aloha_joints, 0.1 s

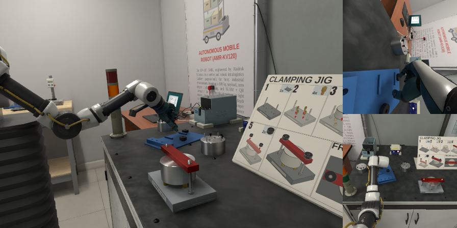R joints 40 1 77 20 -70 -73, 683 -201 30, 51 -27 -82, 48 88 1, 24, tips 15 19 125, 15 75 125, 7 43 74, -10 40 66, -22 39 59. Torso joints 362. Base. Camera 221 -1089 282, 44 88 -19, 89 -46 -6
[0.705, 0.011, 1.342, 0.352, -1.222, -1.267, 0.25, 0.015, 0.019, 0.125, 0.015, 0.075, 0.125, 0.007, 0.043, 0.074, -0.010, 0.040, 0.066, -0.022, 0.039, 0.059, 0.362, 0.000, 0.000, 0.000]

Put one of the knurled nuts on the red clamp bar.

[0.690, 0.015, 1.361, 0.229, -1.186, -1.114, 0.26, 0.014, 0.020, 0.125, 0.015, 0.075, 0.125, 0.007, 0.044, 0.073, -0.010, 0.040, 0.065, -0.021, 0.039, 0.059, 0.362, 0.000, 0.000, 0.000]
